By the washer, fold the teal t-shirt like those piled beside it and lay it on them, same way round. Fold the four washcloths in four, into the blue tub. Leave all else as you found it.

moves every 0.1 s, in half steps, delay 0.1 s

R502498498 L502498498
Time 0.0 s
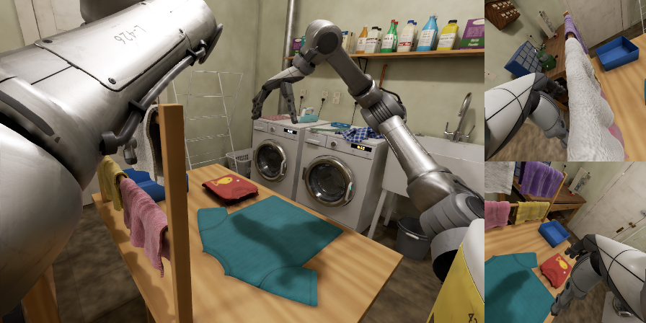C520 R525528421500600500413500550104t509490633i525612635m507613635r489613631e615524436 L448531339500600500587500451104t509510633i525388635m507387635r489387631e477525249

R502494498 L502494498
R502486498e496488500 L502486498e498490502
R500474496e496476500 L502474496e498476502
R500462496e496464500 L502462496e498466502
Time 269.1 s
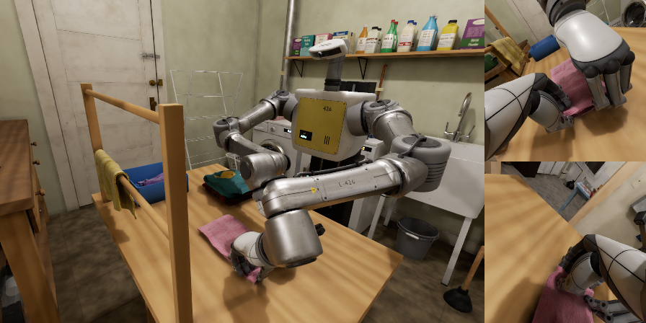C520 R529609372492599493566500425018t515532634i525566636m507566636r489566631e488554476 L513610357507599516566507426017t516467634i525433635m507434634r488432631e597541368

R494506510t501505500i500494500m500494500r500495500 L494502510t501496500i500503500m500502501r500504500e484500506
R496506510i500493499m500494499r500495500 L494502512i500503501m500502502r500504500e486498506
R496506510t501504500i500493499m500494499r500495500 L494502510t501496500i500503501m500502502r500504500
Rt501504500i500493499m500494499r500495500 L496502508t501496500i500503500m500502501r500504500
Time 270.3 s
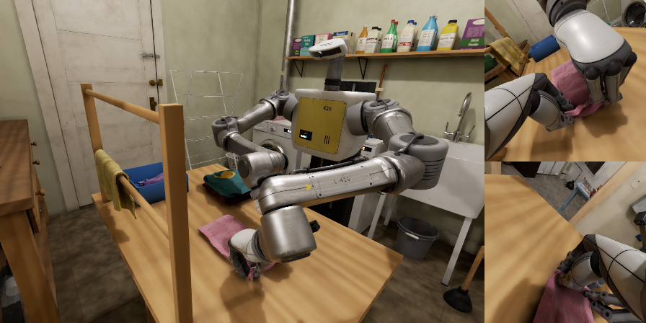C520 R528609373492599493566500425002t516538635i526555636m507557637r489551631e486554478 L511610359507599515566507426005t516466635i525446636m507443634r488448631e596540368

Rt503524492 Lt503474491i497510495m500505498
R500506504t503524492i498486495m499491496 L500504502t503474491i498510495m499506498
R500502504t503524492 L500498502t503474491
R500496504t503524491i497486494 L500492502t503475491
R500490506t503525491i495486494m499490495 L500488504t503474491m500506498
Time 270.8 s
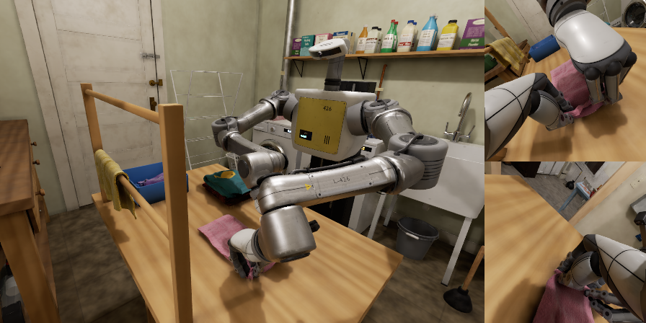C520 R528609373492599493566500425001t516539635i526555636m507556637r489552631e486554478 L511609359508598516566507426003t516465635i525447635m506444635r488449631e596539368

R498484508t503524491 L498482506t503474491
R496478510t503524491 L496476508t503474491
R496474510t503524491 L496474510t503473491i497510496m499507497
R494472512t503524491 L494472512498500500500t503473491
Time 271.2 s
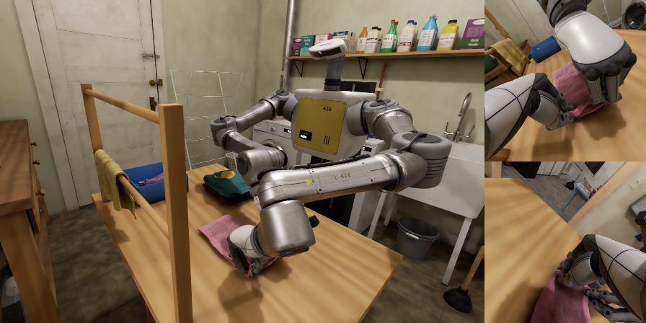C520 R527607374492599493566500425000t517539635i524555636m507556637r489552632e485552478 L510606359508598516567507426003t516465635i525447635m507444635r488449631e596538368

R492470514498500498500t503524491 L492470514496500498500t503473491
R488466518t503524491e482482514 L488466518494502496500t503473491i496511496m500507497
R484466522498500498500t503524491 L484464522494502494500t503473491
R490476516498500498500t503524491 L488476518t503473491i496512495
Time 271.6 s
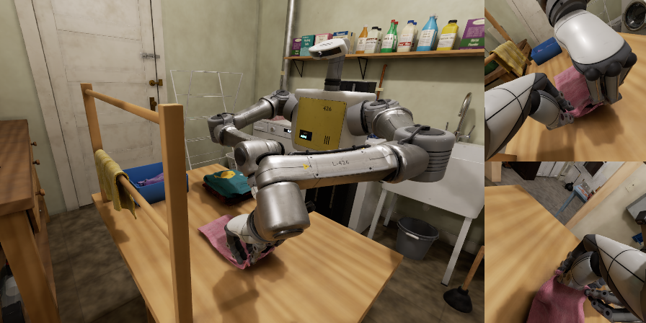C520 R525599377493599492566498425000t517539635i524555636m507556637r489552632e480548482 L508599362510599512566503425002t516464635i525446636m506444636r488449631e595533368

Rt503524491 L496490508t503474491
Rt503524491 L502498500t503474491
Rt503524491 Lt503474491
Rt503524491 Lt503474491
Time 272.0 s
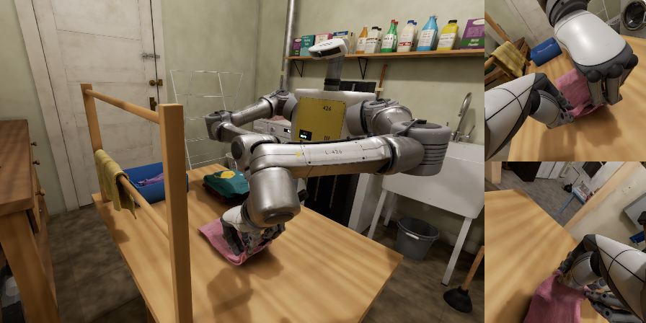C520 R524598378494599491566497425000t517539635i524555636m507556637r489552632e480548483 L507598363511599512566502425002t516463636i525445636m507444636r488449631e595532368

Rt503524491 Lt503474490
R500498506t503524491 Lt503474490
Rt503524491 L500498504t503474490
Rt503524491 Lt503474491
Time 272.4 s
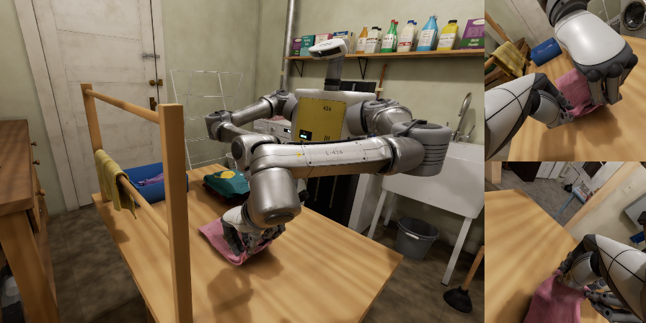C520 R524598378494599491566497425000t517539635i524555636m507556637r489552632e480548483 L507598363511599512566502425002t516463635i525444636m507444636r488449631e595532368

Rt503524491 Lt503474491i497515494
Rt503524491 Lt503474491
Rt503524491 Lt503474490m499508496
R494488510498500500500t503524491 L494490510498500500500t503474490
R484474522496498498500t503524491 L484474522494502496500t503474490e476482507
R475468533496498496500t503524491 L475466533492502494500t503474490e468474511
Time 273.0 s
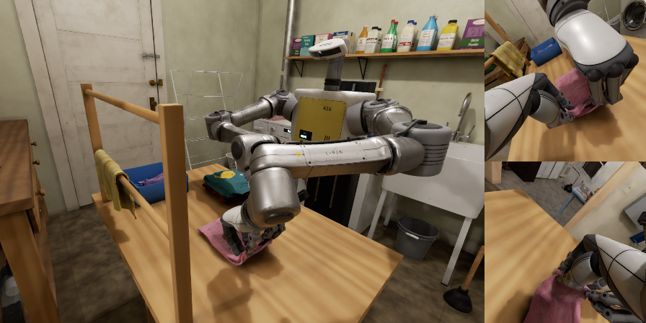C520 R523596379494599490566497425000t517539635i524555636m507556637r489552632e477547485 L506597364511599511566501425002t516463636i526445636m506444636r488449631e594530368

R471472537496500496500t503524491 L469470539492502494500t503474490e464478515
R469484537496500496500t503524491 L469484537492502494500t503474490e460488517
R469494537496500494500t503524491 L469494537490502492500t503473490e452492519
R467500539496500494500t503524491 L467500541488502490500t503473490e451490525
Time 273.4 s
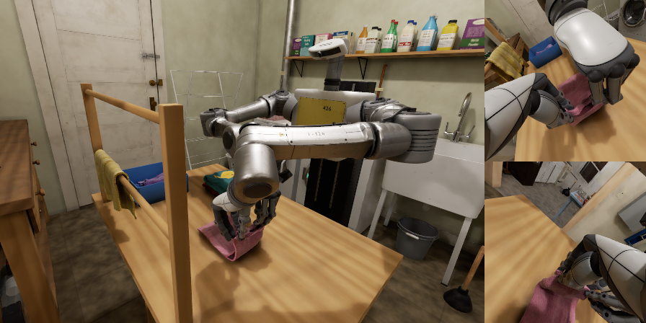C520 R517592386497599487566492426000t517539635i524555636m507556637r489552632e471548494 L500592371517598505565493424002t516463636i526446636m506444636r488449631e587526371

R463504543494500496500t503524491 L463504547488502490500t503473490
R463506545494498496500t503524491 L461504547488502492500t503473490
R463506545494498494500t503524491 L461506545488504492500t503473491
R465508543496500494500t503524491 L465508543490504492500t503473491
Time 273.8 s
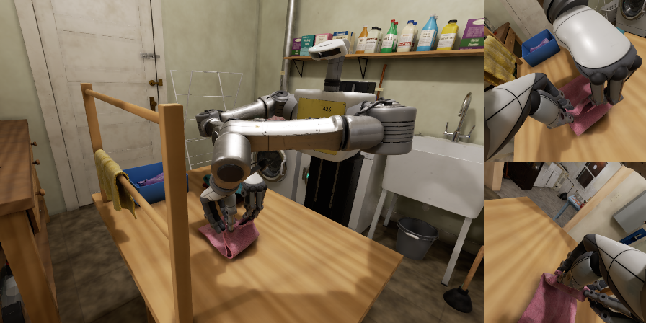C520 R510593394500599483567487426000t517539635i524555636m507556637r489552632e466550503 L493593379523597498563483424002t516464636i526446636m506444636r488449631e579524375

R467510539496500496500t503524491 L469510539490502492500t503473491
R473512535496500496500t503524491 L471510535490502492500t503473490
R475514531t503524491e489506534 L475512531492502494500t503473490e451502535
R477516528t503524491 L477516530492502496500t503473490
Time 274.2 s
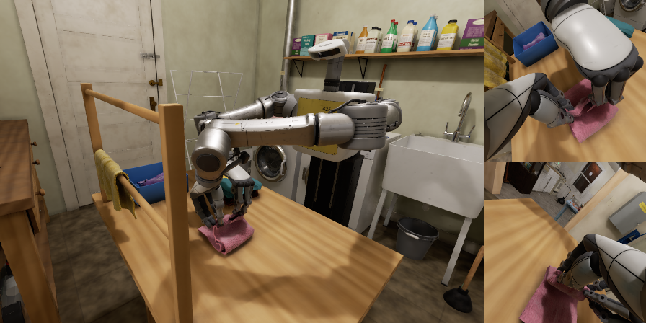C520 R503595402504598479566482427000t517539635i524555636m507556637r489552632e462554514 L486595387529595490560474425002t516464636i526446636m506444636r488449631e569525382

R479518526500498498500t503524491 L479516526494500496500t503473490
R481520524t503524491 L481518526494500496500t503473490
R484518522498500500500t503524491 L484520522494502496500t503472490
R488520520t503524491 L486520520494502496500t503472490
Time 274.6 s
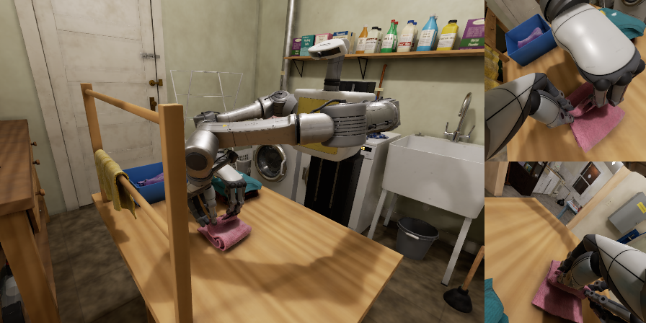C520 R498600408505598479567481428000t517539635i524555636m507556637r489552632e461556522 L481600393533593485559467426002t516464636i526446636m506445635r488449631e560526389

R488518518498500498500t503524491 L488520518t503472490
R490518516t503524491 L490518516496502498500t503472490
R492518514t503524491 L492516514496502498500t503472490m500508497
R494512510t503524491 L496510510t503472490
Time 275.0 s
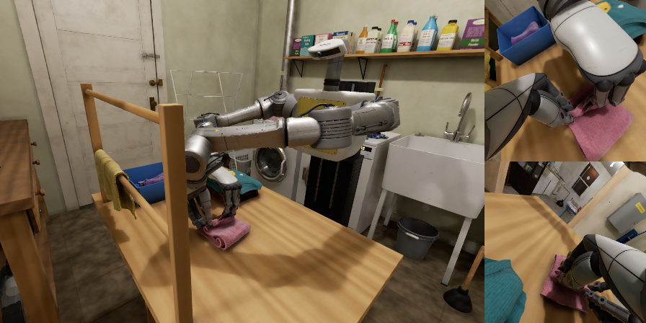C520 R495603411506597477566479428000t517539635i524556636m507556637r489552632e460558525 L478604396535592483557464426002t516464636i526446636m506445635r488449631e557529393

Rt503524491 L500504504498500500500t503472490
Rt503524491 Lt503472490
Rt503524491 Lt503472490
Rt503524491 Lt503472490
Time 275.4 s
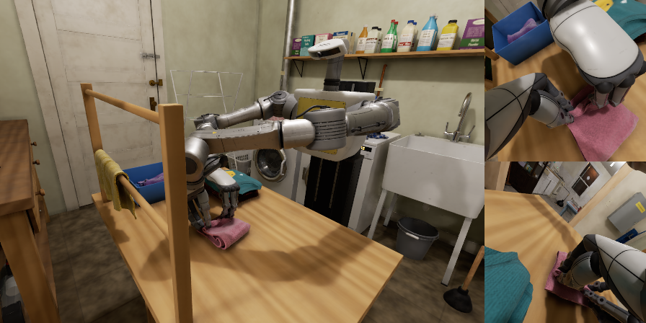C520 R494605412506597478566479428000t517539635i524556636m507556637r489552632e460558526 L477605397536591481557463426002t516464636i526446636m506445636r488449631e555530395

Rt503524491 Lt503472490
Rt503524491 Lt503472490
Rt503524491 Lt503472490
Rt503524491 Lt503472490
Rt503524491 Lt503472490
Rt503524491 Lt503472490
Rt503524491 Lt503472490
Rt503524491 Lt503472490
Rt503524491 Lt503472490
Rt503524491 Lt503472490
Rt503524491 Lt503472490
Rt503524491 Lt503472490
Rt503524491 Lt503472490
Rt503524491 Lt503472490
Rt503524491 Lt503472490
Rt503524491 Lt503472490
Rt503524491 Lt503472490
Rt503524491 Lt503472490
Rt503524491 Lt503472490
Rt503524491 Lt503472490
Rt503524491 Lt503472490
Rt503524491 Lt503472490
Rt503524491 Lt503472490
Rt503524491 Lt503472490
Rt503524491 Lt503472490
Rt503524491 Lt503472490
Rt503524491 Lt503472490
Rt503524491 Lt503472490
Rt503524491 Lt503472490
Rt503524491 Lt503472490
Rt503524491 Lt503472490
Rt503524491 Lt503472490
Rt503524491 Lt503472490
Rt503524491 Lt503472490
Rt503524491 Lt503472490
Rt503524491 Lt503472490
Rt503524491 Lt503472490
Rt503524491 Lt503472490
Rt503524491 Lt503472490
Rt503524491 Lt503472490
Rt503524491 Lt503472490
Rt503524491 Lt503472490
Rt503524491 Lt503472490
Rt503524491 Lt503472490
Rt503524491 Lt503472490
Rt503524491 Lt503472490
Rt503524491 Lt503472490
Rt503524491 Lt503472490
Rt503524491 Lt503472490
Rt503524491 Lt503472490
Rt503524491 Lt503472490
Rt503524491 Lt503472490
Rt503524491 Lt503472490
Rt503524491 Lt503472490
Rt503524491 Lt503472490
Rt503524491 Lt503472490
Rt503524491 Lt503472490
Rt503524491 Lt503472490
Rt503524491 Lt503472490
Rt503524491 Lt503472490
Rt503524491 Lt503472490
Rt503524491 Lt503472490
Rt503524491 Lt503472490
Rt503524491 Lt503472490
Rt503524491 Lt503472490
Rt503524491 Lt503472490
Rt503524491 Lt503472490
Rt503524491 Lt503472490
Rt503524491 Lt503472490
Rt503524491 Lt503472490
Rt503524491 Lt503472490
Rt503524491 Lt503472490
Rt503524491 Lt503472490
Rt503524491 Lt503472490
Rt503524491 Lt503472490
Rt503524491 Lt503472490
Rt503524491 Lt503472490
Rt503524491 Lt503472490
Rt503524491 Lt503472490
Rt503524491 Lt503472490
Rt503524491 Lt503472490
Rt503524491 Lt503472490
Rt503524491 Lt503472490
Rt503524491 Lt503472490
Rt503524491 Lt503472490
Rt503524491 Lt503472490
Rt503524491 Lt503472490
Rt503524491 Lt503472490
Rt503524491 Lt503472490
Rt503524491 Lt503472490
Rt503524491 Lt503472490
Rt503524491 Lt503472490
Rt502521492i498487495m499493496r500501500 Lt503475491i497511495m500506497r500498500
R502498502502500502500t500509496i500499499m500503498r500509500 L502496500504500504500t501487495i499497500m500496499r500491501
R500496502504502504500t498493499i500514500m500513500r500519500 L502494500508498506500t499504498i500486501m500488500r500483501
R500496502504502504500t498486499i500518499m500516499r500522500 L502496502508498508500t498511499i499482501m500484500r500481500
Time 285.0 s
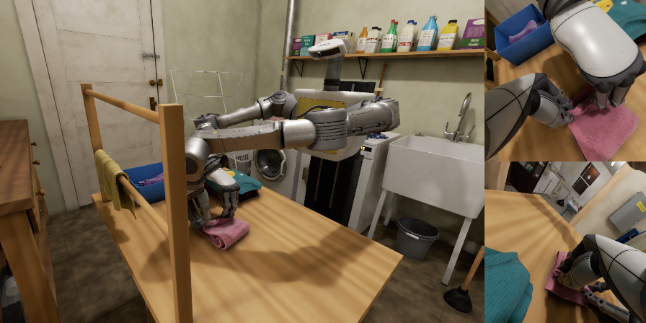C520 R494605412505597478566480428002t517539634i525557636m506558636r489556631e460558526 L477605397534592483558465426004t516462635i526442636m506442636r488443632e556530394

R500496502504500504500t497483500i499519500m500516500r500515500 L502496502508498508500t498515500i499481500m500485499
R498496502504500504500t498490500i500513499m500516499r500509500 L500496502508498506500t498510500i499489498m500489499r500490499
R496496504504500504500i500505499m500512499 L498496504508500506500t500503500i499496499m500495500
R496498506506500504500i500500499m500503500 L498496506508500508500i500501499
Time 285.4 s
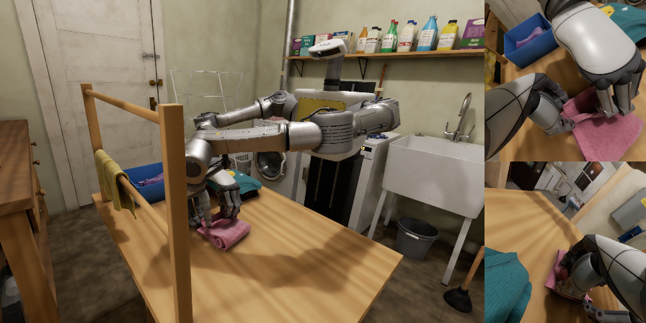C520 R493604413502598482567485427039t514524634i525578635m506580634r489577632e460556525 L476605398529595490560473425035t514475634i525423635m506424635r488424631e558531391

R494498508506502504500t500501500i500499500m500497501 L496496508510498510500i500501500
R490496510506502506500 L492496512512496512500
R484496514508500508500 L488498514514496512500e498516502
R482496518508500508500 L486496516514498512500e494514506
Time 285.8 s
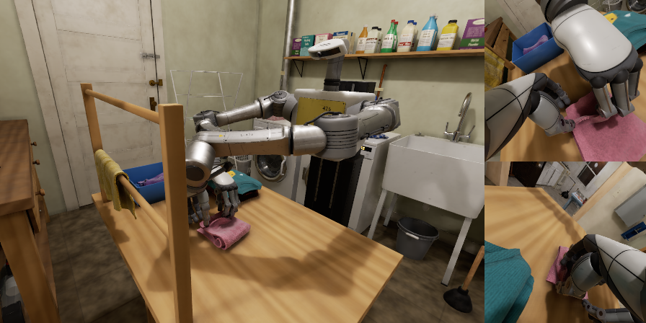C520 R490604415499599486566490426036t514525634i525577635m506577635r489577632e459554525 L474604400523597497563483424034t514475634i525424635m506424636r488423631e560533390

R484498518508502506500 L486498516514498512500
R486498516508502506500 L488498516514496512500
R490494510508500506500 L490496512512496510500
R496486504504500504500 L494488506510498510500
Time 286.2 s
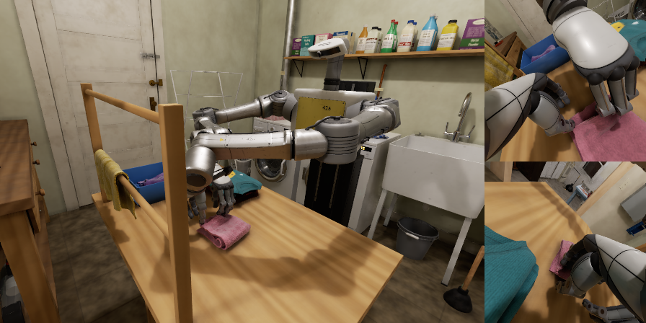C520 R486604418494599492566498425036t514525634i525577635m506577635r489577632e458551526 L470604403515599507565496424034t514475634i525424635m506424636r488423631e561535389

R498476502502500502500 L496480504508498508500
R500462502 L498468502506498506500
R500456502 L496458502506498504500
R500462500 L498456500504498504500
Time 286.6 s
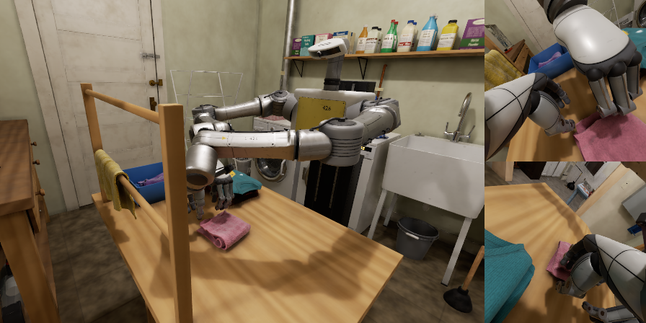C520 R485597419493599493566500425036t514525634i525577635m506577635r489577632e457546526 L468598404509599514567504426034t514475634i525424635m506424636r488423631e563535387

R500474498502500502500 L500458496502494504500
R502486496504500500500 L502460494500486504500e512476486
R504492494504500500500 L506460492498482504500e522466478
R506494492504500502500 L510458486496480504500
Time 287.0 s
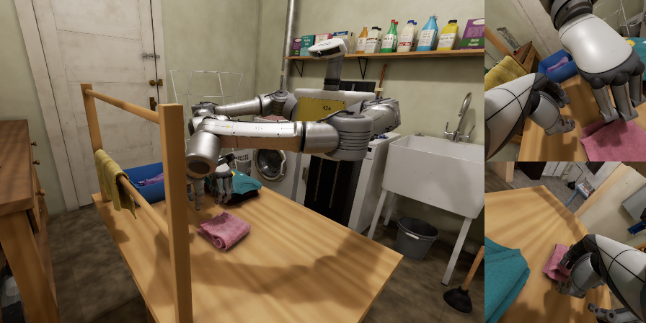C520 R485594418492600495566501425036t514525634i525577635m506577635r489577632e457544524 L467590403505599514573506431034t514475634i525424635m506424636r488423631e567529383

R508494490506500502500 L514460482496480504500
R510496488506502500500 L519460476496480502500
R512496484506502500500 L523460472496480502500
R514496482504500500500 L527460469496480504500
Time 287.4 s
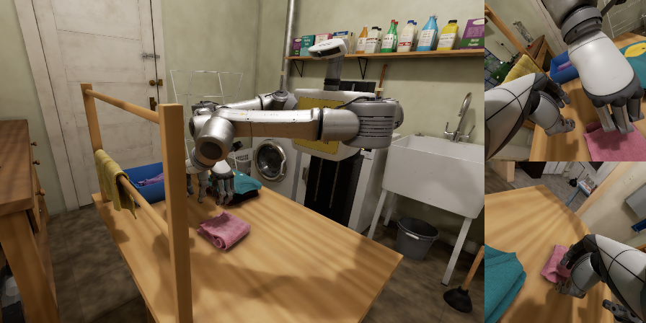C520 R486593416492600499566505425036t514525634i525577635m506577635r489577632e458543521 L470583398502599512581505442034t514475634i525424635m506424636r488423631e573523379

R516496480504500500500 L529460465496480504500e542462481
R516496480504500502500e511492464 L533460461496480502500
R518496478506500502500e513488462 L535458457498480502500
R521496476 L539458453496480504500
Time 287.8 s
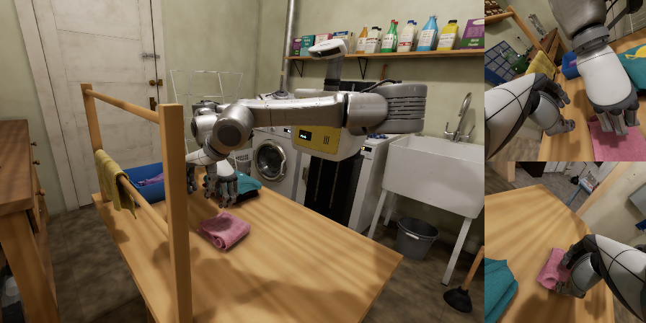C520 R489593411491600502566508425036t514525634i525577635m506577635r489577632e460541514 L475574390498600509589506454034t514475634i525424635m506424636r488423631e583514374

R521496472504500500500 L543460449496480504500
R521496472504500500500 L545458447496480502500
R525498471506500500500 L549458443496480502500
R525498469 L551458439496480502500e554472491
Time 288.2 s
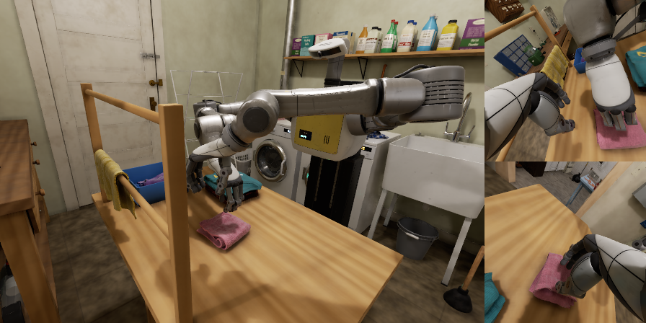C520 R494592404492599507566511425036t514525634i525577635m506577635r489577632e464540504 L485565376494600505595507470034t514475634i525424635m506424636r488423631e599505369

R527498467504500502500 L553458435496480502500e554470495
R529498467504500502500 L556456433496480502500
R525498473504500500500 L547464447496484502500
R512498486 L527482473498490500500
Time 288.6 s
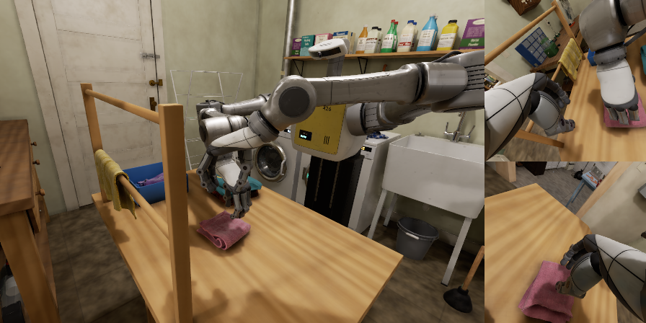C520 R499592398491599510566514426036t514525634i525577635m506577635r489577632e468539497 L495557363492600502598509482034t514475634i525424635m506424636r488423631e609500368

L506494496
hold
hold
R502504496500496502500
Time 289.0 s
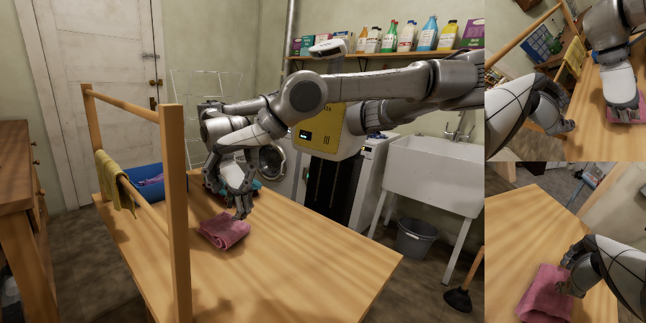C520 R500593397491599511566514426036t514525634i525577635m506577635r489577632e469539494 L497556361492600501599508485034t514475634i525424635m506424636r488423631e612499368

R502512488502492504500
R502518482502488504500
R500522482504486504500
R498526484504484504500
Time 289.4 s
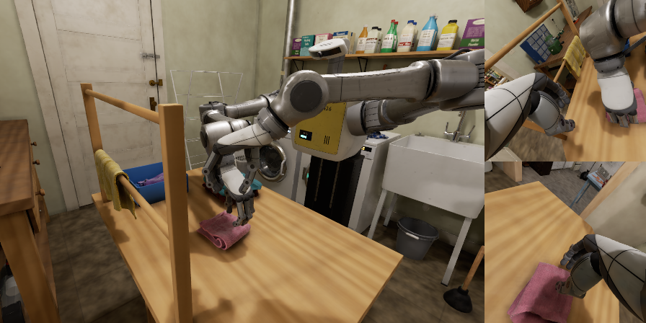C520 R500596393488599512570516431036t514525634i525577635m506577635r489577632e472540491 L497556361492600501599508485034t514475634i525424635m506424636r488423631e613499368

R500528486504484504500
R502530492502486504500
R500530498500490504500
R500530502
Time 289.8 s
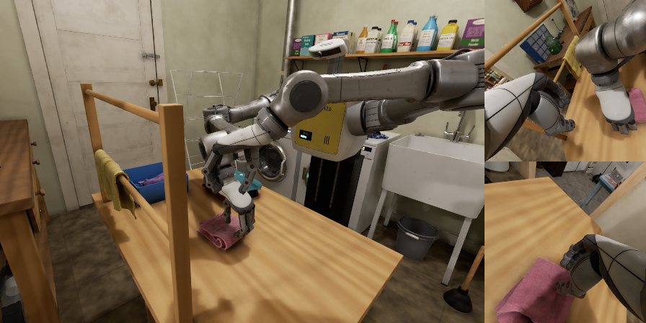C520 R500602390485598513577520439036t514525634i525577635m506577635r489577632e477542484 L497556361492600501599508485034t514475634i525424635m506424636r488423631e612499368

R500528504
R500524504500500500500e508510492
R502520504
R502510502
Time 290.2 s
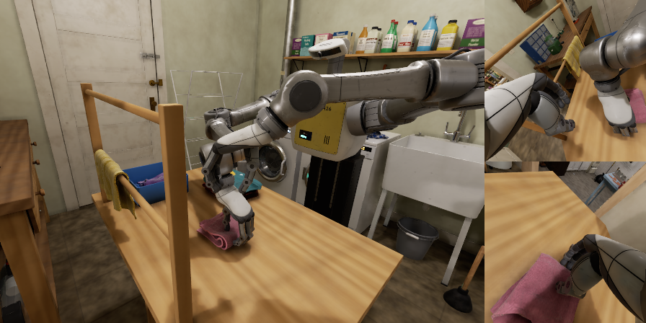C520 R499608390484598513577521440036t514525634i525577635m506577635r489577632e478545484 L497556361492600501599508485034t514475634i525424635m506424636r488423631e612499368

hold
hold
R498500506502500502500m500498500r500498500
R498500506504500506500t501504500i500497500m500495500r500494500
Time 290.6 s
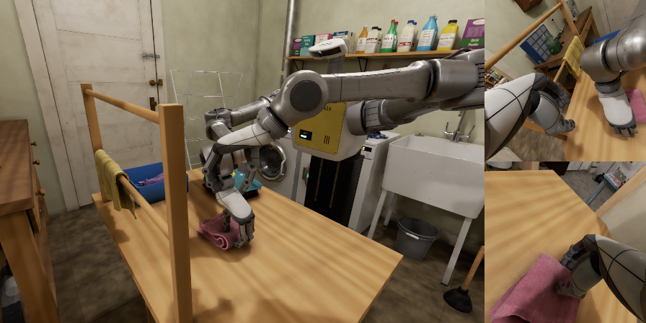C520 R499609390483598513577522440036t514525634i525576635m506577635r489577632e479545483 L497556361492600501599508485034t514475634i525424635m506424636r488423631e612499368

R496502506504500506500m500495500
R496502506504500506500t501504501i500497501m500495500r500494500
R496502506506500506500t501504500i500497501m500495500r500494500
R496502508506500506500t501505500i500496500m500495500r500494500
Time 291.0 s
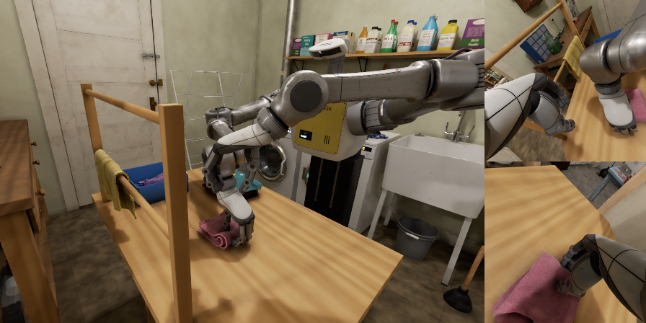C520 R499609391479597516576526441029t515527635i525573635m506572636r489570632e479544482 L497556361492600501599508485034t514475634i525424635m506424636r488423631e612499368

R494504508506500508500t501506500i500495500m500494500r500494500
R494504506504500508500i500495500m500494500r500494500
R496502506504500506500t501506500m500494500r500494500
R496502508506500506500t501507499i500495500m500493499r500494499
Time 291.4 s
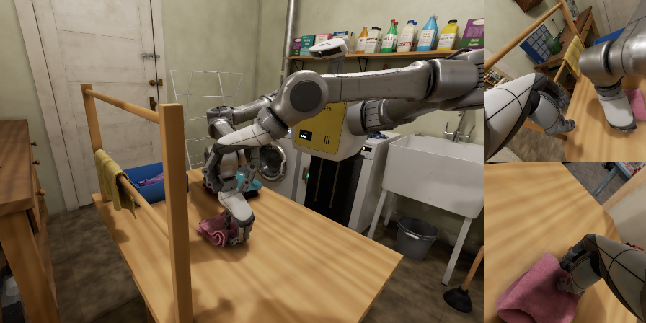C520 R498609392474595520575532442020t515530635i525567635m506566636r489562632e481543480 L497556361492600501599508485034t514475634i525424635m506424636r488423631e612499368

R496504508506500506500t501504499i500495500m500493499r500493499
R496502506504500506500i500495500m500492499r500494499
R496502506i500495500m500492499r500495500
R496502506502500502500t501505499i500494500m500492499r500495500
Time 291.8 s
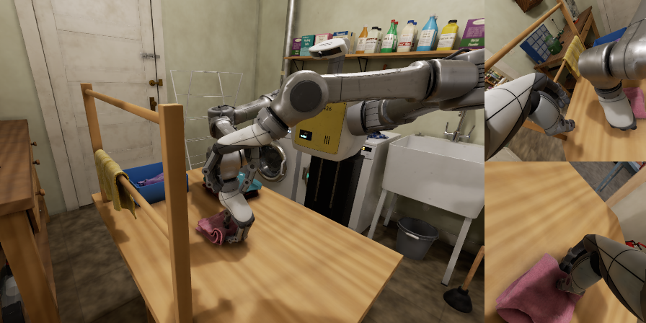C520 R497609392471593522574537443017t515528635i525562636m507561637r489556632e482542479 L497556361492600501599508485034t514475634i525424635m506424636r488423631e612499368

Ri500494500m500497498r500495500
Ri500493500
R500500504i500493499
Rt501508499m500497499
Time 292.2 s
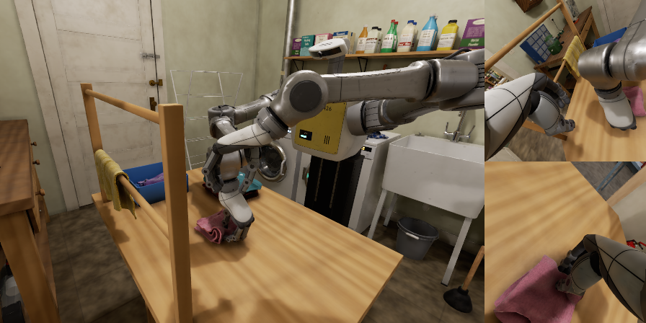C520 R497610392470593523574538444016t514527635i525557637m507560636r489553632e482542479 L497556361492600501599508485034t514475634i525424635m506424636r488423631e612499368

Rt502515497i499494497m499495498
Rt503522495i497491496m499493498
Rt503527493i497489495m499492497
Rt503525493
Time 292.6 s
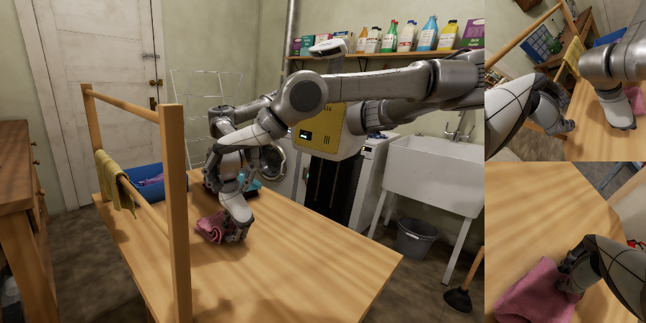C520 R497610392470593523574538444012t515529635i525556636m506559636r489553632e482542479 L497556361492600501599508485034t514475634i525424635m506424636r488423631e612499368

Rt503524493
Rt503523493
R500498504t503523493
R498486504t503523493m500492496
R498472506t503523493i497488495
R496460508t503523493
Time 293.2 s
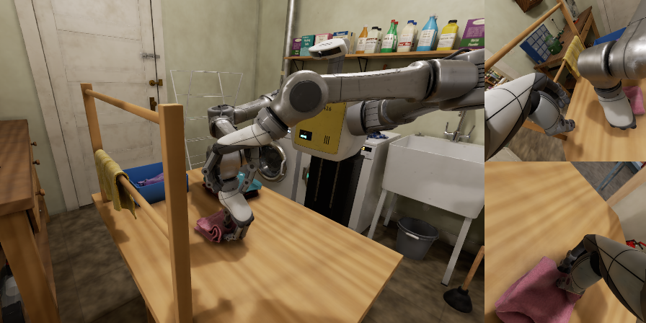C520 R497607393470593523574538444010t515531635i526557636m507559637r489553632e481541479 L497556361492600501599508485034t514475634i525424635m506424636r488423631e612499368

R494454510t502522493
R492452510t502522493
R490450510t502522493
R486446514498504500500t502522493e488466508
